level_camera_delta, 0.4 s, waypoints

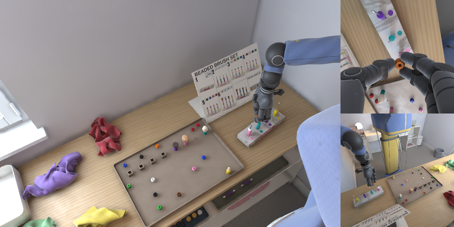R 348 1071 810, -1 100 3, 14 3 -99, 7, tips 0 -14 177, 15 15 178, -15 15 178. Base. Camera 1258, -5 79 61, 100 6 0

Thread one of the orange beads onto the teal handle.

R527499530501481500493t500506498i500496498m500496498 B500500500
